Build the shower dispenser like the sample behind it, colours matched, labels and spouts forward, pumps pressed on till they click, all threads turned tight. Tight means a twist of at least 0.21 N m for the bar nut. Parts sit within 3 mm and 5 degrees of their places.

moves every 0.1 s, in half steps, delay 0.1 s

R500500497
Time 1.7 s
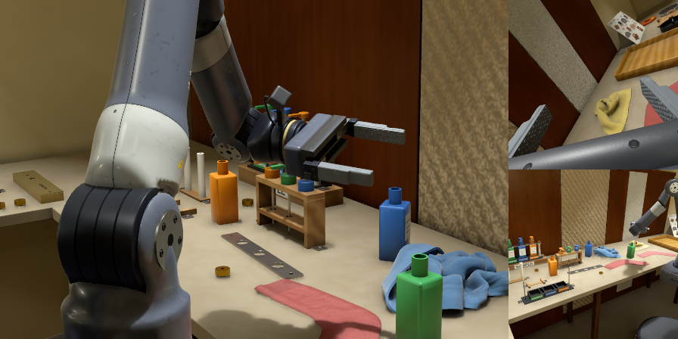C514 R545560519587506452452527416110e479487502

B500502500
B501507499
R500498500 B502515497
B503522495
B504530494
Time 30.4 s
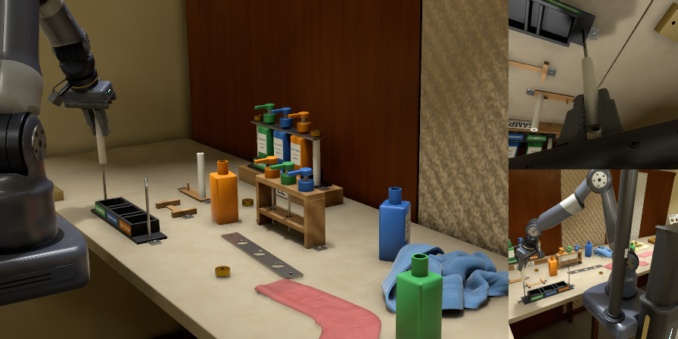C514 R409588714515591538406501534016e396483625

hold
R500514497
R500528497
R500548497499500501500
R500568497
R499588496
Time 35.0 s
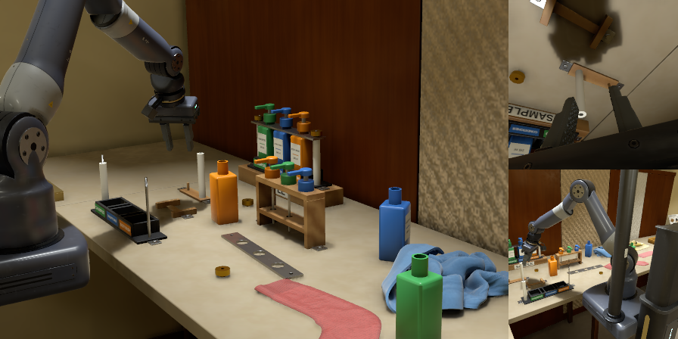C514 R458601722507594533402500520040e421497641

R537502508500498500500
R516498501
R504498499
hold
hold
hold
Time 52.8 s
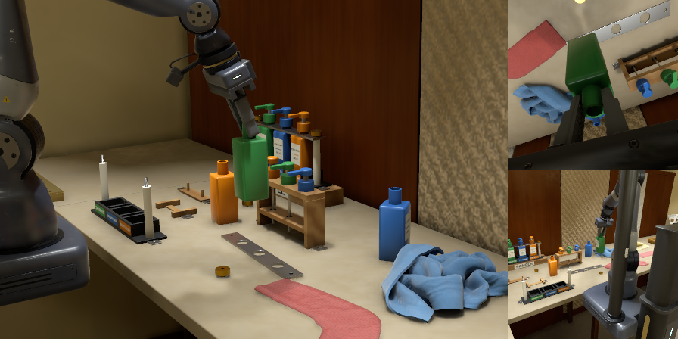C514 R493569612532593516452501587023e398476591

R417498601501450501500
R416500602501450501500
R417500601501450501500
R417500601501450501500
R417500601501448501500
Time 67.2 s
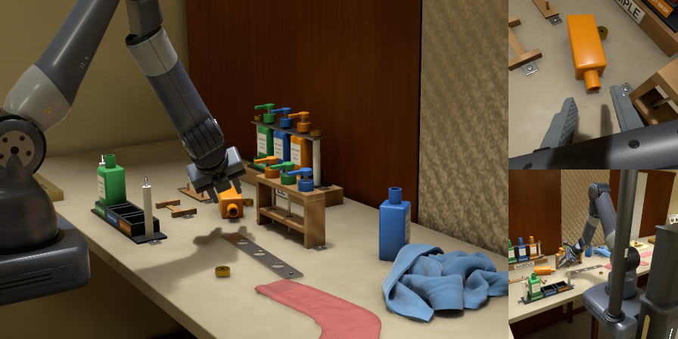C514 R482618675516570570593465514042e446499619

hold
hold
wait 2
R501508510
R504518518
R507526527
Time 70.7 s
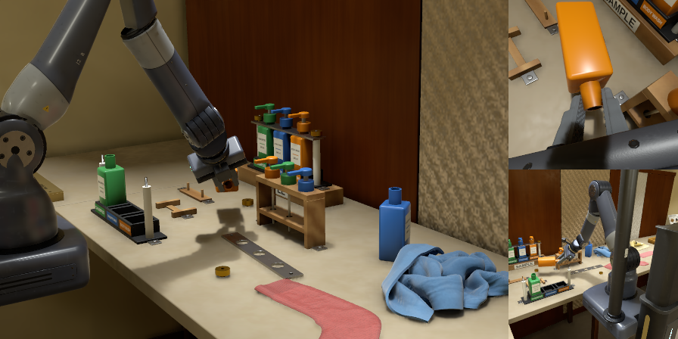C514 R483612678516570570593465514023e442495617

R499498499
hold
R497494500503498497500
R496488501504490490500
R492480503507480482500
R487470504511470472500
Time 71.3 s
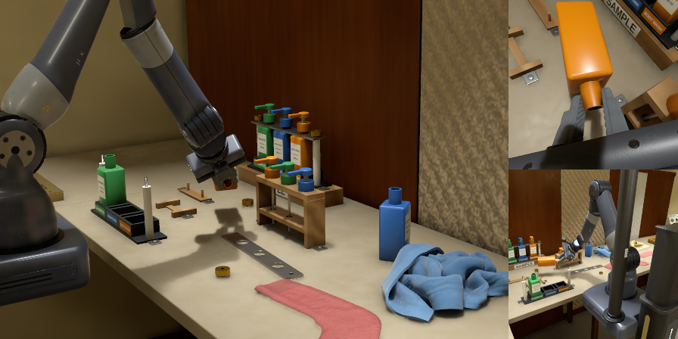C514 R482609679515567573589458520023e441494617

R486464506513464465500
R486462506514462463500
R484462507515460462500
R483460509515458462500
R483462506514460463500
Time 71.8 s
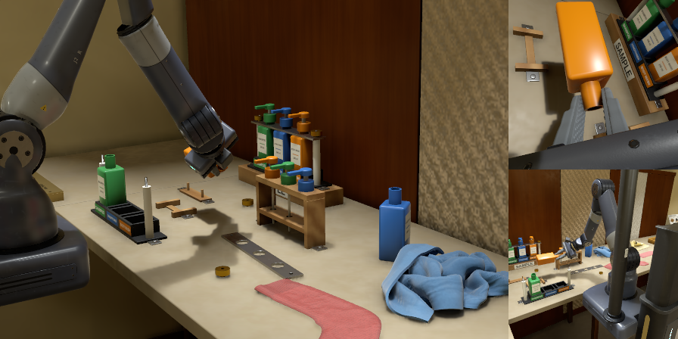C514 R478599681507553585557428539023e441493613

R483460506514460460500
R483462506514460460500
R483466506514460463500
R483472506514460463500
R482476504514458460500
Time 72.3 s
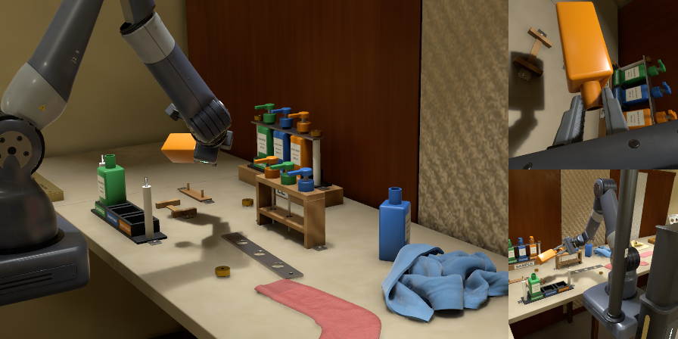C514 R474590682491541591511410542023e441493611

R482482502515460462500
R482488502515460462500
R482492499514460463500
R482492499513460462500
R482492499514460460500
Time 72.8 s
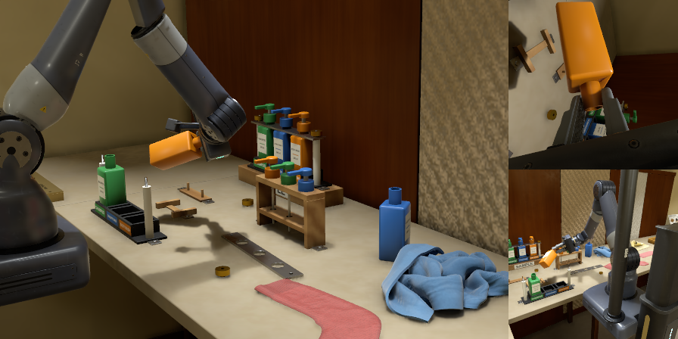C514 R469587683471536588465410525023e444495612

R480494500514460460500
R480494500514460463500
R482494499514460463500
R482494499513460462500
R480494500513460462500
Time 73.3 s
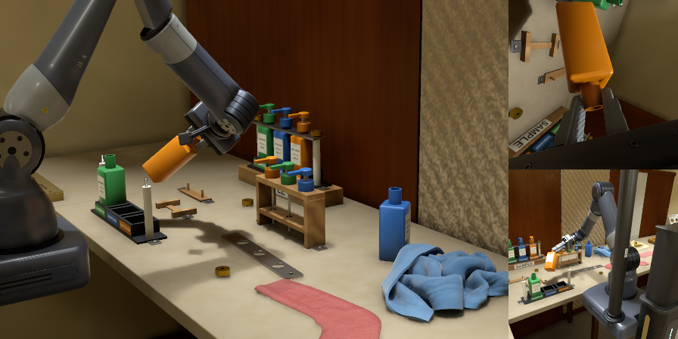C514 R464586683452540579431428494023e445496614

R480492500515460462500
R482492499515460462500
R483494497513460462500
R480494497513460462500
R470496490514460460500
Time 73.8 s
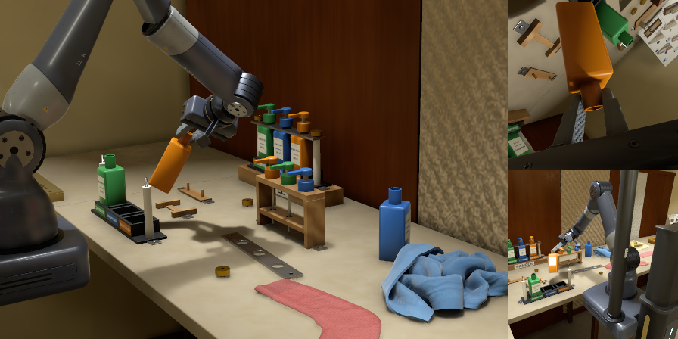C514 R459585683441550564419459458023e442495616

R455498480514460460500
R436502465514462463500
R416506451511464466500
R412510447510468470500
R421514452508472474500
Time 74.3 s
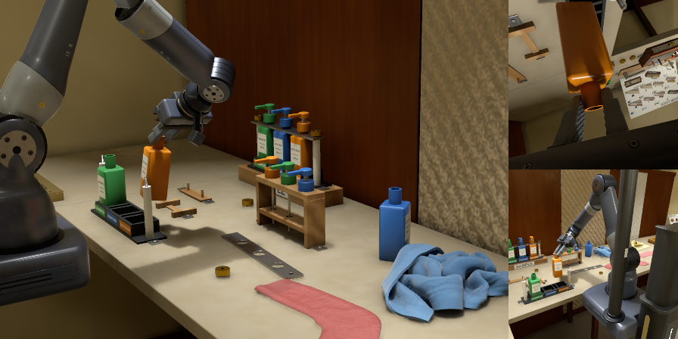C514 R441586673441563550431492428023e429486612

R445522465507480482500
R472528483503490491500
R491524494500496497500
hold
hold
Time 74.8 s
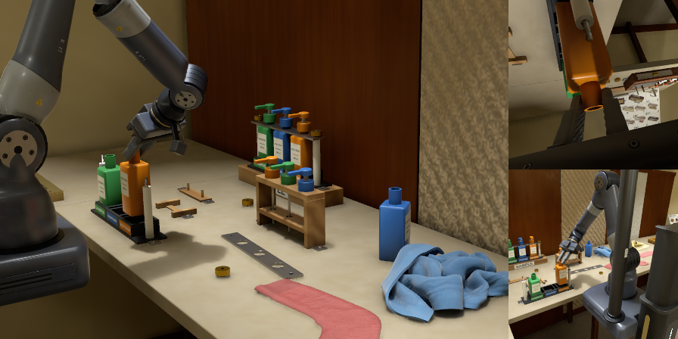C514 R433592669442567546438500422023e426485612

hold
R501502499
R501506499
R501510499
R501510499
R501510499
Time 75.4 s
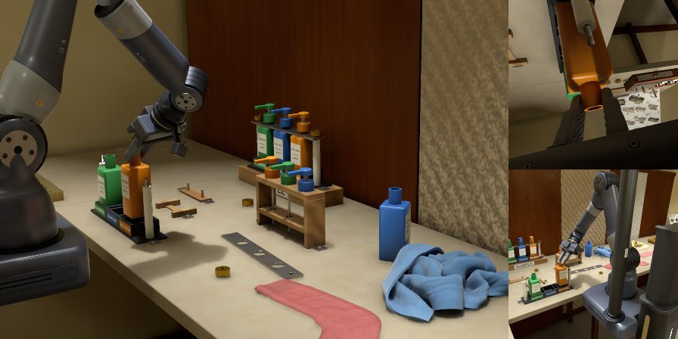C514 R434593669442567546438500422023e428486613

R501510499
R500510500
R500510500
R499510499
R500510497
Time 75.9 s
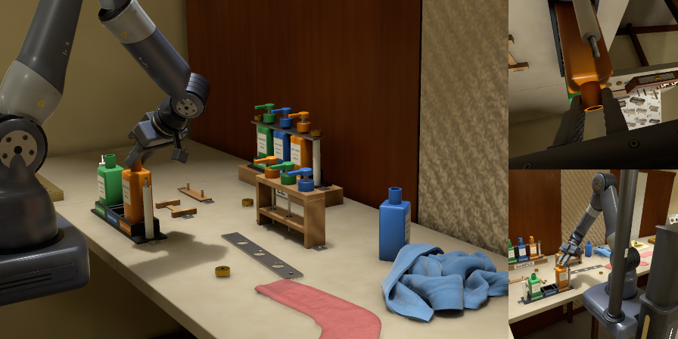C514 R434596669442567546438500422023e430487614

R500510497
R500512497
R499510499
R499510499
R499510499
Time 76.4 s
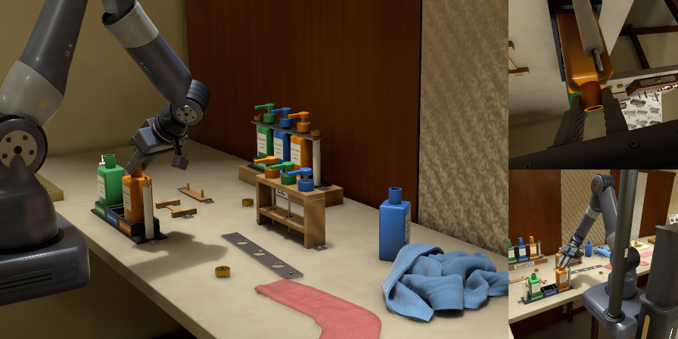C514 R434599669442567546438500422023e432489616

R501510499
R501510499
hold
hold
R499498499
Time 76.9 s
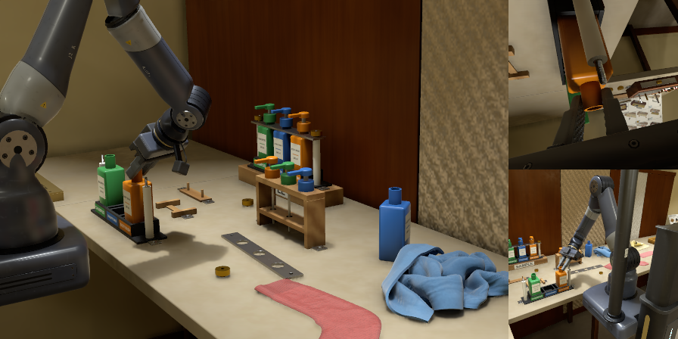C514 R434601669442566547438500422023e433490617

hold
hold
hold
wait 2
R500500500500500500519
hold
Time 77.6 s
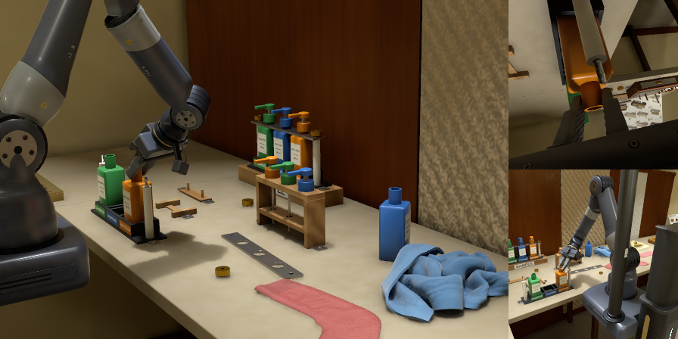C514 R434601669442567546438500422023e433490617

hold
R500498497
hold
hold
R504494493
R514482486
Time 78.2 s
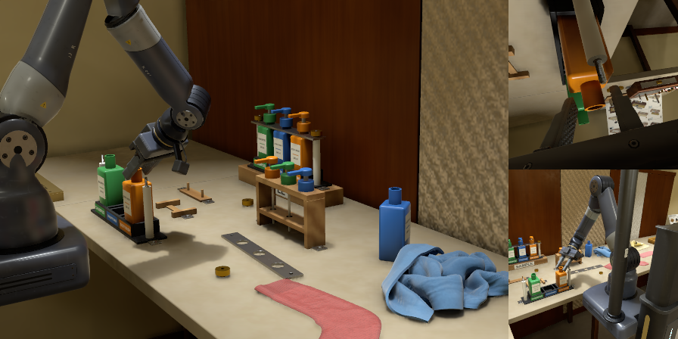C514 R435601668442567546438500422042e433489616

R528472477499502499500
R542464469496504499500
R562468460487514499500
R582478454476526499500
R596488451469536500500
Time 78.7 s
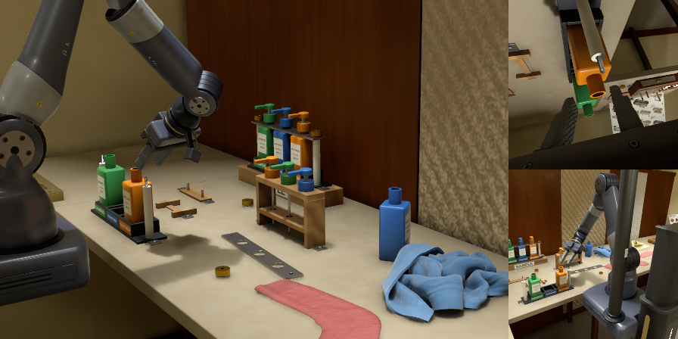C514 R446594661446571546432495427042e431486608

R606496450465544499500
R610500449465548496500
R611500447466550495500
R610498449469552495503
R610498449472554494500
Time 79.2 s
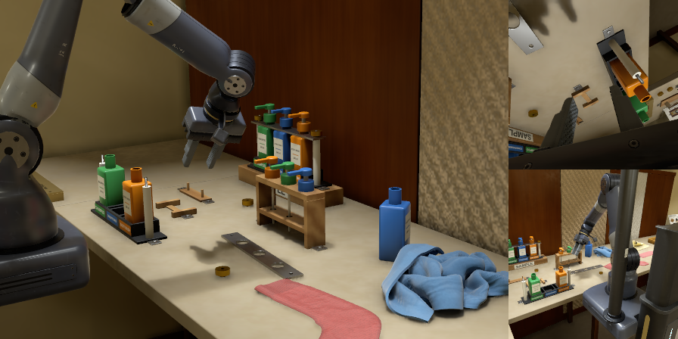C514 R475593647466585540408480466042e435487603

R613498448476556493500
R613498448477556492500
R611498447480558492500
R610498449484558490500
R613496448487558487500
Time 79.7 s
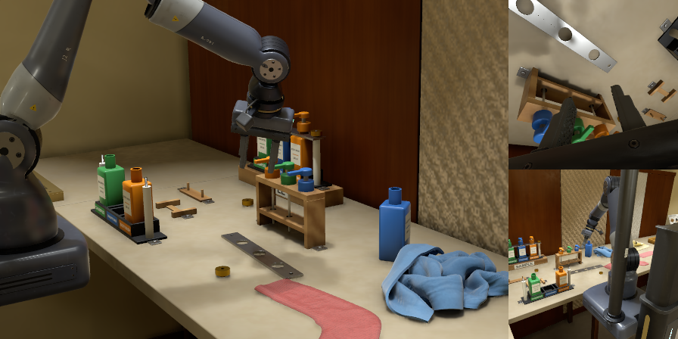C514 R508592632494595531405485526045e442491599

R614494447490560487500
R610494449493558487500
R611494447496560484500
R607496451499556484500
R593496457501550484500
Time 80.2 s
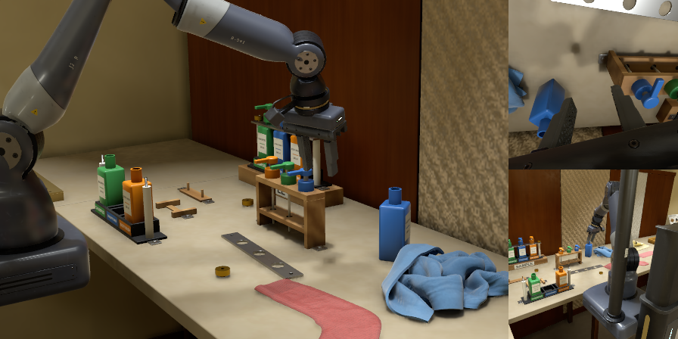C514 R535591619518596523428497569045e451497596

R575496467501540487500
R551496477503528491500
R527498487503514494500
R511496494
hold
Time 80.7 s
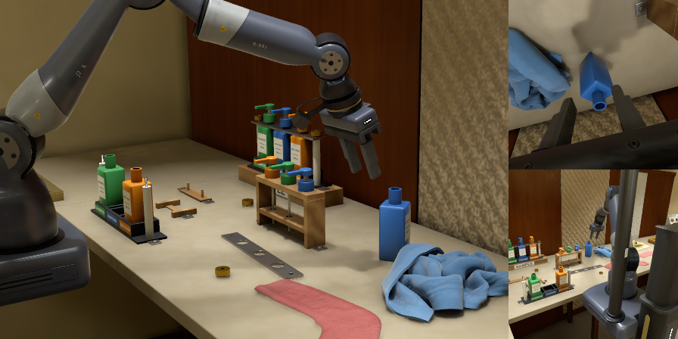C514 R551590612530594518449500586045e456501595

R497500500
hold
R497498503500506500500
R499498507500516503500
R501500516499528507500
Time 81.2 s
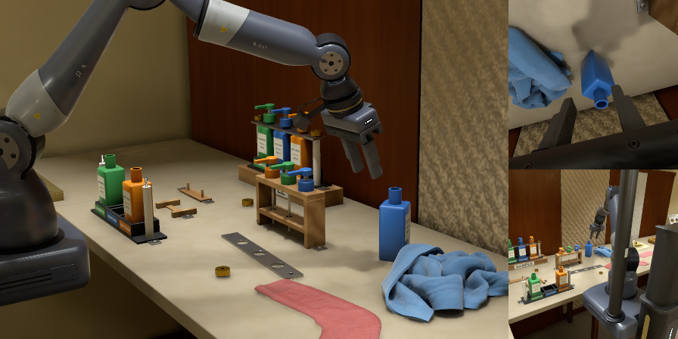C514 R551590613531594517452500587045e456501595

R504500521499542510500
R507500527499554510500
R507498530499562510500
R506500531499566507500
R506498531497568506500
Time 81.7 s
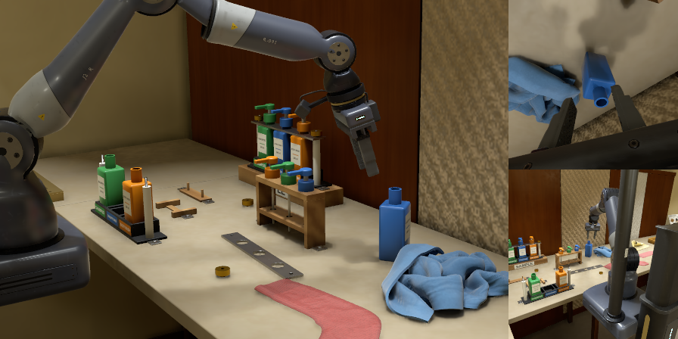C514 R553590619527596502496499600045e459505603

R506498531497568503500
R507498532496568499500
R506498531494566497500
R506498531494566494500
R507498530494564492500
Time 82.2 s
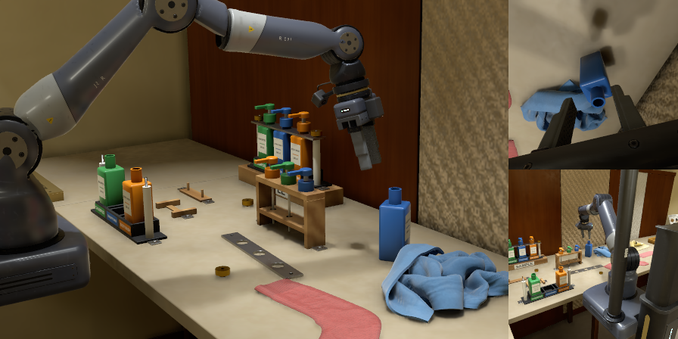C514 R555590628522596482556503583045e464515614

R504498527494558492500
R503498523494546492500
R503498514496532493500
R501498507499518496500
R499500501500508497500
